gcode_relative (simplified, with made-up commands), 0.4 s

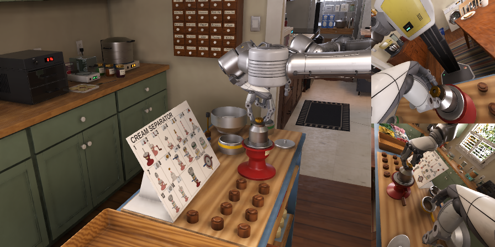R 523 -189 268, 0 0 -100, 77 64 0, 83, tips 10 1 134, 26 100 135, 7 101 136, -11 43 71. L 537 63 243, 0 1 -100, 94 34 0, 30, tips 15 -28 134, 26 -74 136, 7 -74 135, -11 -45 64. Base. Camera 267 1254 679, 41 -84 -35, -90 -43 -2

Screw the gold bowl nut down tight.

T1 G91 G1 X0.2 Y0.1 Z-0.1 A0.0 B0.0 C0.0 S83.5
T2 G91 G1 X-1.0 Y2.4 Z-0.5 A-0.2 B-0.9 C35.2 S30.3
T2 M100 (ring) 0.1 1.2 4.4
